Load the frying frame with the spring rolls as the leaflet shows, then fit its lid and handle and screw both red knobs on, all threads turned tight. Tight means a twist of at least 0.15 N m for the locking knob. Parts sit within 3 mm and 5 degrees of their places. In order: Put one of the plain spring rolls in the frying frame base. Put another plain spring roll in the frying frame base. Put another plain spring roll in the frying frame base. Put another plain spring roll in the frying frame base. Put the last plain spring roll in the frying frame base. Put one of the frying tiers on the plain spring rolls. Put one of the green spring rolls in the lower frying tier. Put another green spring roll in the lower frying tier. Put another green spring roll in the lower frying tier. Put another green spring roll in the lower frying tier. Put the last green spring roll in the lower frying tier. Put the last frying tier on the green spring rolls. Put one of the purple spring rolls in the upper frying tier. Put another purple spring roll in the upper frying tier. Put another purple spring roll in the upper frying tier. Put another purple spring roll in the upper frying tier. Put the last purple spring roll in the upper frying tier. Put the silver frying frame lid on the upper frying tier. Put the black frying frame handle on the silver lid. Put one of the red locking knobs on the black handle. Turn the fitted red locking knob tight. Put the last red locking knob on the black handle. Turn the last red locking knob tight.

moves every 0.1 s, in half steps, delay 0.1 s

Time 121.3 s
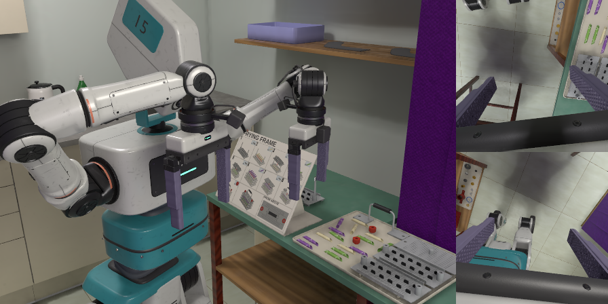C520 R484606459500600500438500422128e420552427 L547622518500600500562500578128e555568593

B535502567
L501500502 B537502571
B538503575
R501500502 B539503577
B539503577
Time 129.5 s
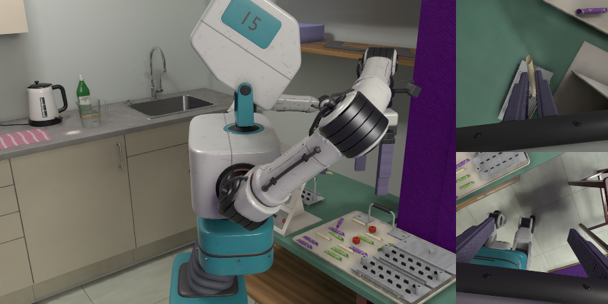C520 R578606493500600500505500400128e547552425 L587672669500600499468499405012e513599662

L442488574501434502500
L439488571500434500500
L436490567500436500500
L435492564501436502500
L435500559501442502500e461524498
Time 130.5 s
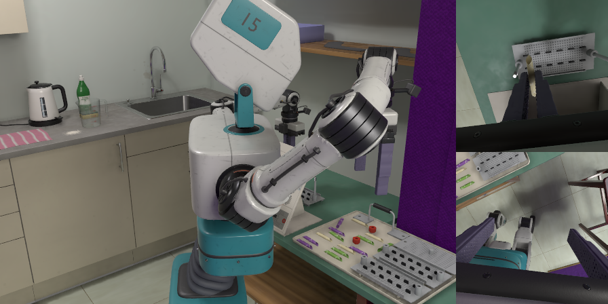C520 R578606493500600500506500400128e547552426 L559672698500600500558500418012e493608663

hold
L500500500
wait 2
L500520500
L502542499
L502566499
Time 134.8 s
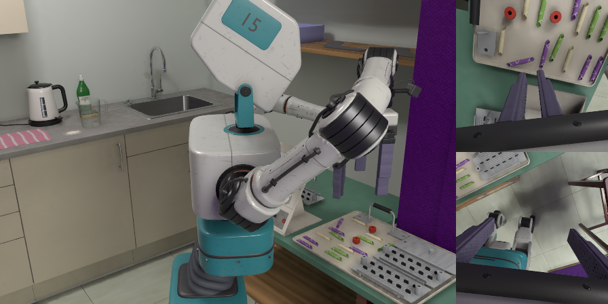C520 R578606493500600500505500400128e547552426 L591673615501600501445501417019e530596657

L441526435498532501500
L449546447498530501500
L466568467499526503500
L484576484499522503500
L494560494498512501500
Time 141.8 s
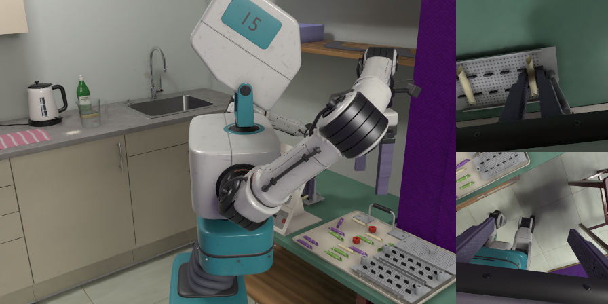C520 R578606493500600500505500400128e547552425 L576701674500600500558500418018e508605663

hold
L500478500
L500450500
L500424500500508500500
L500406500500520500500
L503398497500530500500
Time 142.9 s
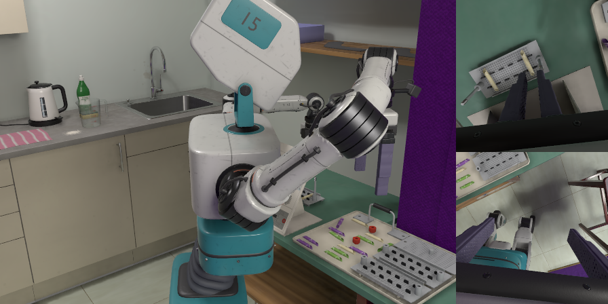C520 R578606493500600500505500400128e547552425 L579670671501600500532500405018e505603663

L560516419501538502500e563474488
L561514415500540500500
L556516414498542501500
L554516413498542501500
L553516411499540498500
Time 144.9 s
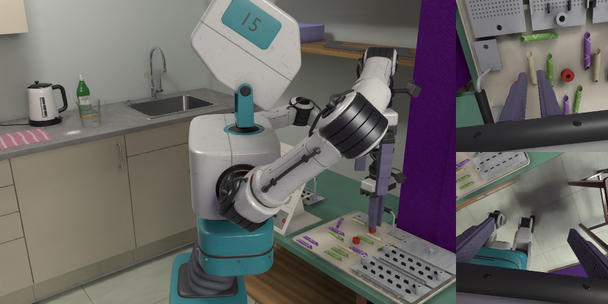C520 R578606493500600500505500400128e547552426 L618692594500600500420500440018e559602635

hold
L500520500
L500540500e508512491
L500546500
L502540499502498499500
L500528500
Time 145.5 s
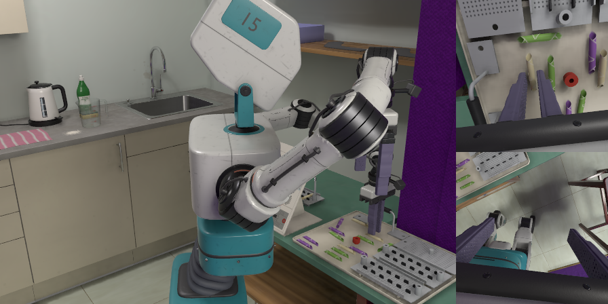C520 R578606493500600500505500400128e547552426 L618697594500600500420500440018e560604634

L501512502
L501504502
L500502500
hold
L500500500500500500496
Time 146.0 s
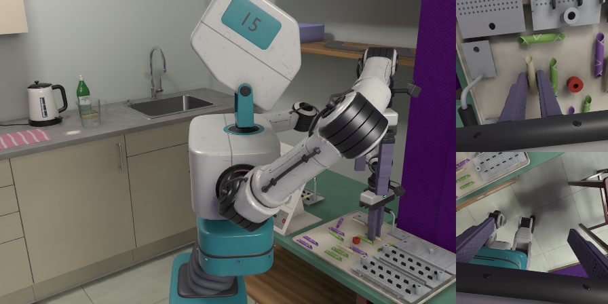C520 R578606493500600500505500400128e547552425 L618703594500600500421500439018e561606633

hold
hold
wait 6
L500500500500500500497
hold
hold
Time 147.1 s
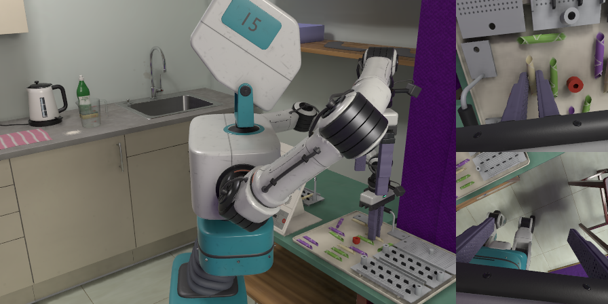C520 R578606493500600500505500400128e547552425 L618703595500600500421500439013e561606633

hold
hold
hold
hold
L499474498
L499448503
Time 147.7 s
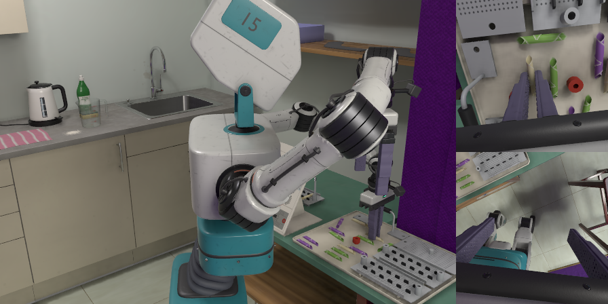C520 R578606493500600500505500400128e547552426 L618703595500600500421500439012e561606633

L495426518500490500500
L487418538498478501500
L477434564498468501500
L468458588500460500500
L463474600501458502500
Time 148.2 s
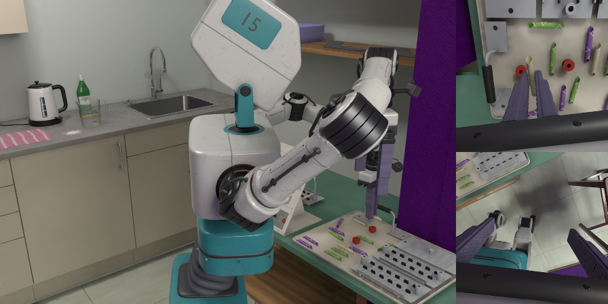C520 R578606493500600500505500400128e547552425 L615685603501600500431500428012e553598641

L462480601501458502500e437488546
L459484600501458502500
L457482600500458500500
L455482599500458500500
L451482596501458502500
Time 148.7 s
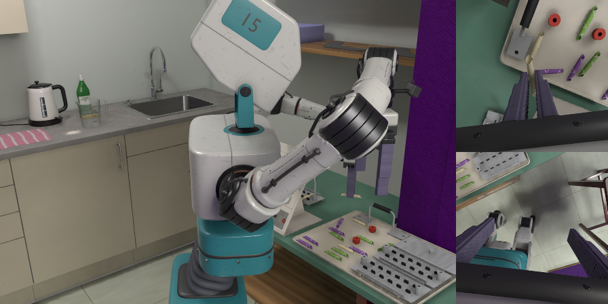C520 R578606493500600500505500400128e547552426 L604678631501600500466500406012e534597655

L450482596501458502500
L449482595501458502500
L446482593501458502500
L442482593502458499500
L439484589502458499500
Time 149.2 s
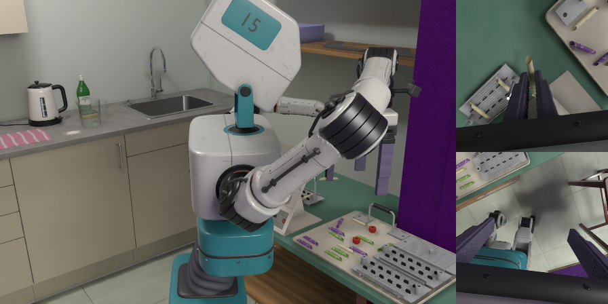C520 R578606493500600500505500400128e547552426 L590673657500600499506499400012e515600662

L438482588501458502500
L438482586501458502500
L435484584501458502500
L438494579501464502500
L445506569502472499500
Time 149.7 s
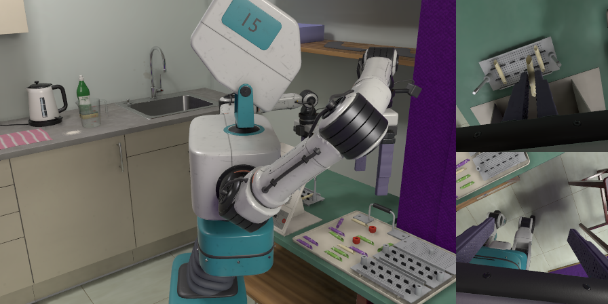C520 R578606493500600500505500400128e547552426 L574669679501600500542499409012e499605663

L464520545503482501500
L483526520
L497516505
L501504502500500500500
L500500500
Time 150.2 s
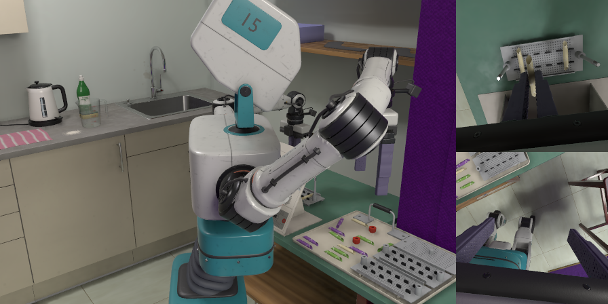C520 R578606493500600500505500400128e547552426 L564672692500600500558500418012e494607663

hold
hold
hold
L500520500
L500542500
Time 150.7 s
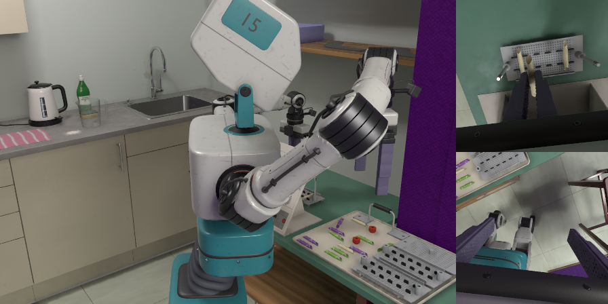C520 R578606493500600500505500400128e547552426 L564672692500600500558500418012e494607663

L501568502
L503586501
L500586500
L500574500
L500554500
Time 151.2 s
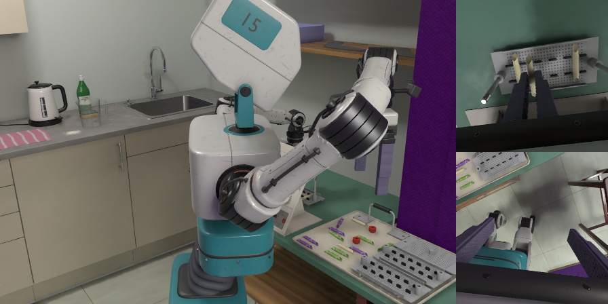C520 R578606493500600500506500400128e547552426 L564693692499600500558500418012e497606663

L500536500
L500522500
L500512500500500500507
L500504500
hold
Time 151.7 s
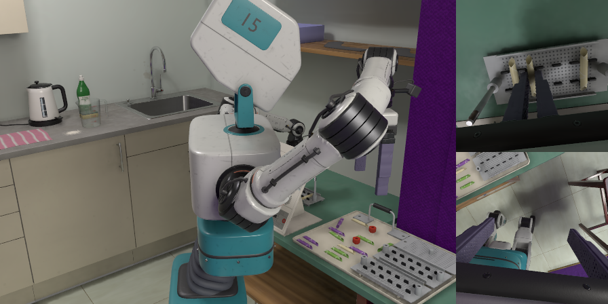C520 R578606493500600500505500400128e547552426 L564701692500600500558500418012e500607663

hold
hold
hold
L500478500
L502456499
L511444494502506499500
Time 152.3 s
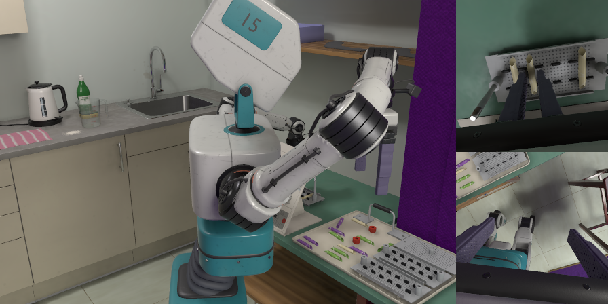C520 R578606493500600500505500400128e547552426 L564698692500600500558500418019e499607663

L526440489503514501500
L553458476503528503500
L576482462505542503500
Re502500499 L580494449505548503500e568482495
L577496439507550502500e565480491
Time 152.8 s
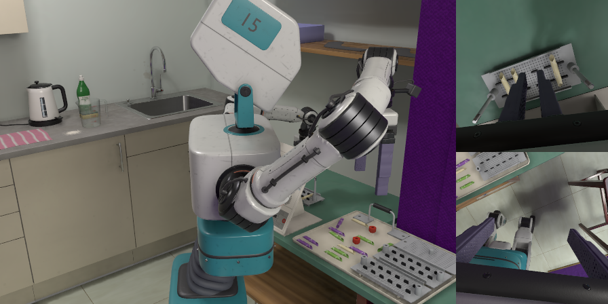C520 R578606493500600500505500400128e547552426 L577687685499600503535504406019e505605663

L572496430507550502500
L563500423507550502500
L557498418506550498500
L550496414506550498500
L545496412506550498500
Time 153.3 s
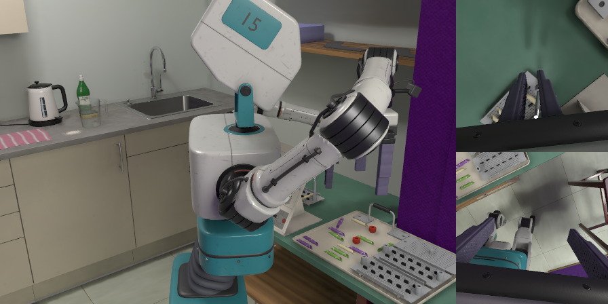C520 R578606493500600500505500400128e547552425 L595686665501599510488510401019e520601660

L542498409506550498500e537490486
L537498406506550498500e539484483
L533496403505550496500
L529496402505550496500
L527500403504550494500
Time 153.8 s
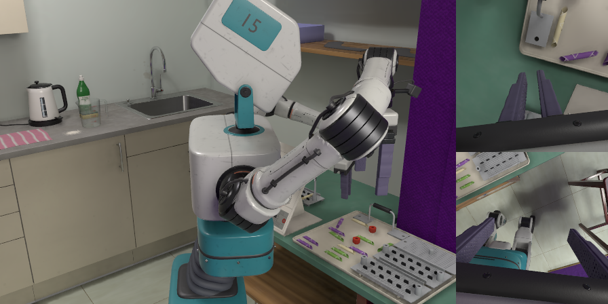C520 R578606493500600500505500400128e547553426 L605685641508599514447516417019e531598656

L526512412503542495500
L519522424501532497500
L512526452499520498500
L506524479499508498500
L501516496
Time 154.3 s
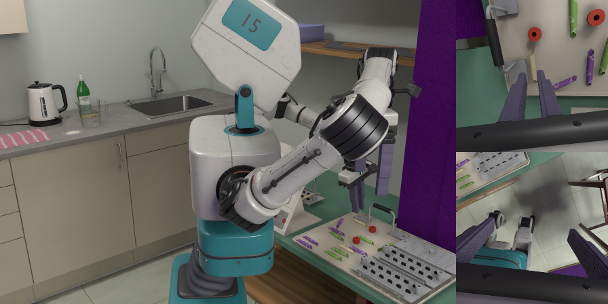C520 R578606493500600500505500400128e547553426 L611690619517598513422521441019e541599651

hold
hold
hold
hold
L503520503
L508540506
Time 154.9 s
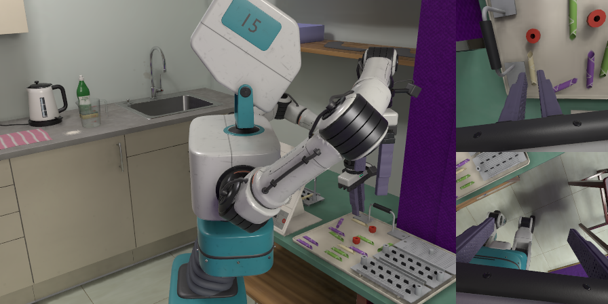C520 R578606493500600500505500400128e547553426 L611691619517598513422521441019e542600651

L508546506500502500500e514510491
L508540506
L506526504
L503514501
hold
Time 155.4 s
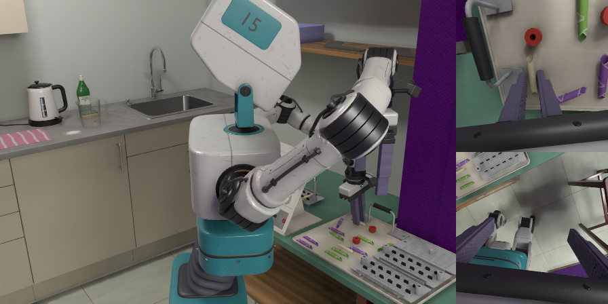C520 R578606493500600500505500400128e547552425 L613701621517598512421521442019e545603649

L500500500
L500500500500500500496
L500500500
hold
hold
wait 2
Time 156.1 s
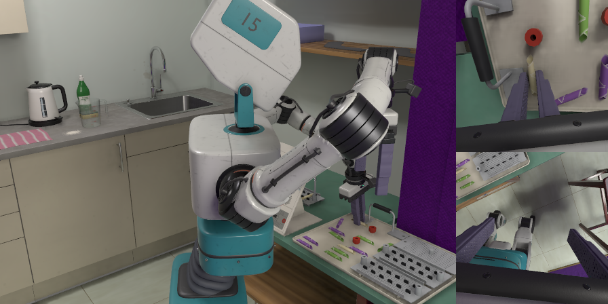C520 R578606493500600500505500400128e547552425 L613702621517598512421521442015e545603649

hold
hold
hold
L500500500500500500497
L500500500500500500497
hold
L500500500500500500497
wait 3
L500478500
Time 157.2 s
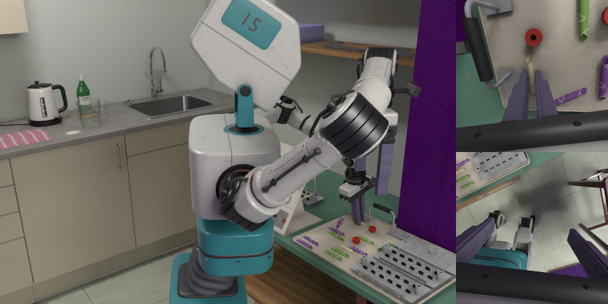C520 R578606493500600500505500400128e547552425 L613702621517598512421521442012e545603649

L497452503500498500500
L489432516500484500500
L477426533500468500500
L467432549500454500500
L458446564501442502500
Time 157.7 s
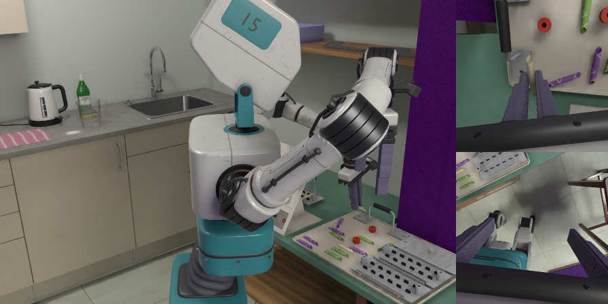C520 R578606493500600500505500400128e547552425 L610686626515598515432521429012e539599652

L454458572501436502500
L450466573500436500500
L449470576500436500500e452496520
L449472576501436502500e455498517
L449474576501438502500e458502514
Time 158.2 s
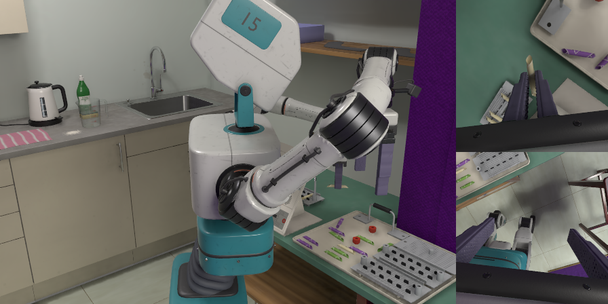C520 R578606493500600500506500400128e547552425 L596676646504598520485521403012e526597658

L449476576501438502500
L447478576501436502500
L447480576501438502500
L450488571500446500500
L454498566502456499500
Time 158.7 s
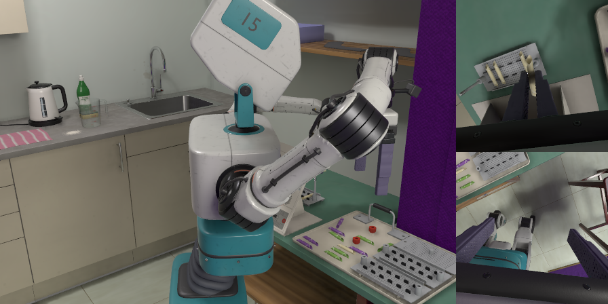C520 R578606493500600500505500400128e547552425 L582669666492598518542520412012e514599662

L469508546503472501500
L485514524
L495512510501498502500
hold
hold
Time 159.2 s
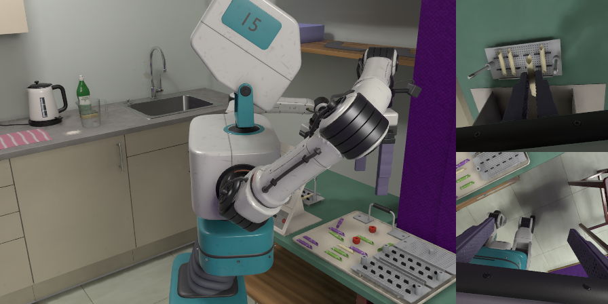C520 R578606493500600500505500400128e547552425 L576672675488598517557521420012e509601663

hold
hold
L499518503
L496542506
L491568511
L489586516
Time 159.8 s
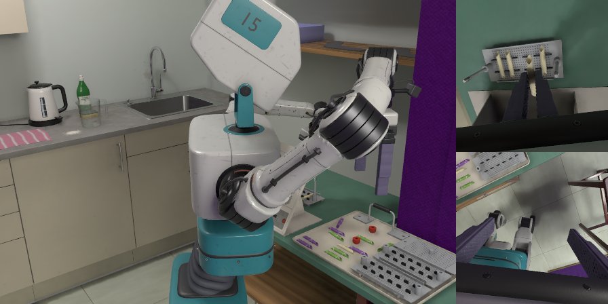C520 R578606493500600500505500400128e547552425 L575678676488598517557521420012e509602663

L489586518
L490574516
L492556509
L496538506
L499522503
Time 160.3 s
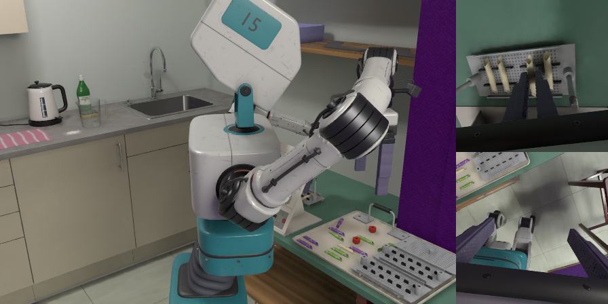C520 R578606493500600500505500400128e547552425 L572697680487598517557521420012e511605662

L500512500499500498507
L500506500
hold
hold
hold
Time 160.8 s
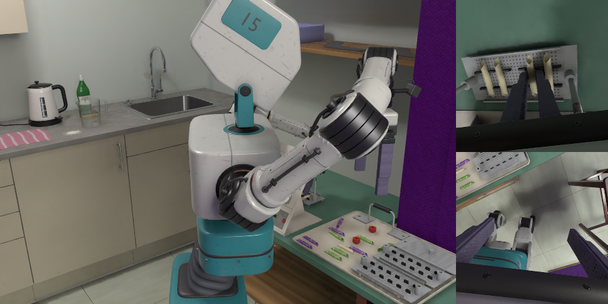C520 R578606493500600500505500400128e547552425 L572701680488598517557520420019e511605662

hold
hold
hold
L500476500
L500448500502502499500
L502422499502510499500
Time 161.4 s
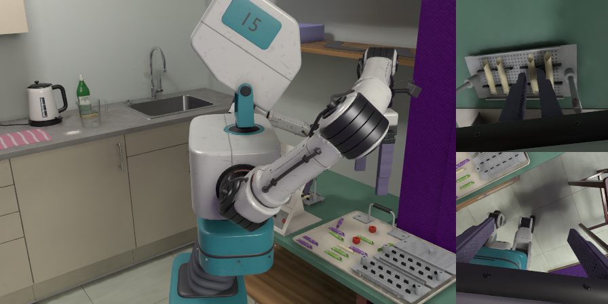C520 R578606493500600500505500400128e547552425 L572697680489598517557520420019e510605663

L502404499501518502500
L508400491501526504500
L518408479503532503500
L536436457503534501500
L553466436501534502500
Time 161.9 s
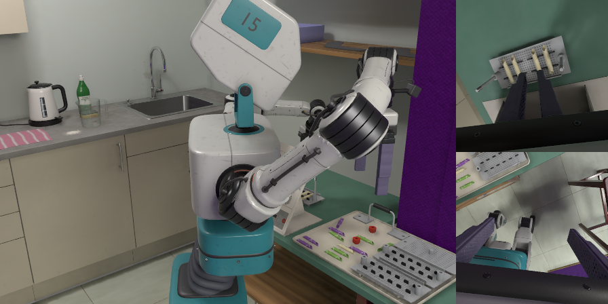C520 R578606493500600500505500400128e547552425 L575672677492597521537522410019e505603663

L561492423501534504500
L561506415503536501500e561478486
L557512410502536499500
L552510409502536499500
L544514403502536499500
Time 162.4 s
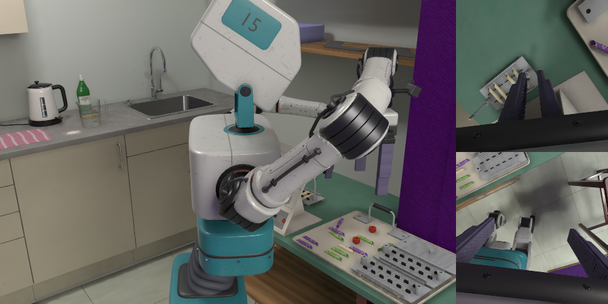C520 R578606493500600500505500400128e547552426 L591671654499597525505525403019e519599660

L539514401502536499500
L530514398502536499500
L521512396502536499500e549488476
L510512396500536500500e546488474
L502512396500536500500e544492473
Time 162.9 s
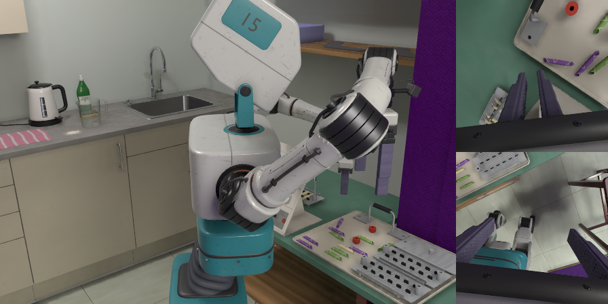C520 R578606493500600500505500400128e547552426 L600675626508596527471528408019e535596654

L493514395499536498500
L487512395501536497500
L479512397502536499500
L471512400500536500500
L466516402499536498500e542496461
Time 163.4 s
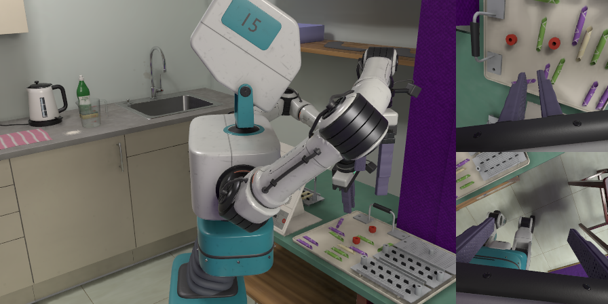C520 R578606493500600500505500400128e547552426 L597678597518595524442530424019e548595646

L463520405501534497500
L466538421502530499500
L474554441500524500500
L488550468498516501500
L496534489
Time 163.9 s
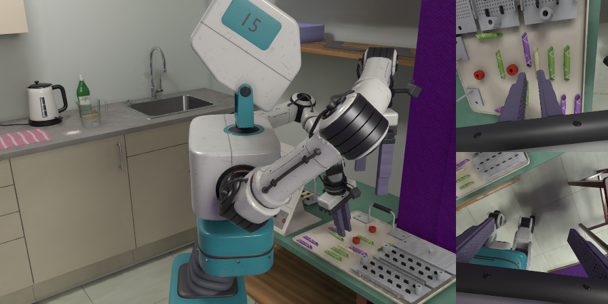C520 R578606493500600500505500400128e547552426 L589687577525595520425532443019e560598634

L499516498
L500506500
hold
hold
hold
L506518504
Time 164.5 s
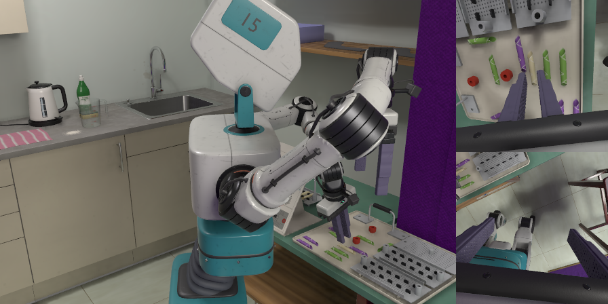C520 R578606493500600500505500400128e547552426 L588692575525595518423531444019e561601633

L509536508
L511544509500502500500
L511540507
L506526504
L503512503
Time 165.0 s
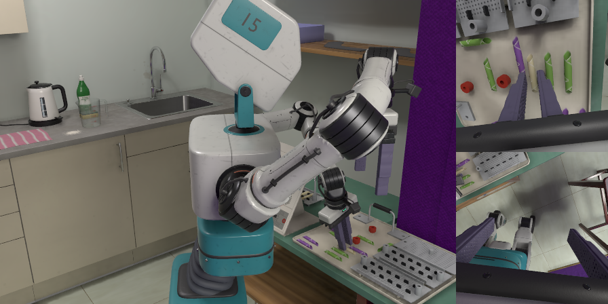C520 R578606493500600500505500400128e547552425 L590700577525595518422531445019e561606633

hold
hold
L500500500500500500496
hold
hold
hold
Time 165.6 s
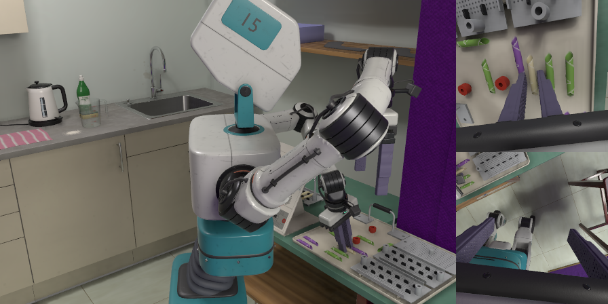C520 R578606493500600500505500400128e547552425 L591702577525595518422531445019e561607633

hold
hold
hold
hold
L500500500500500500497
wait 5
L500478500
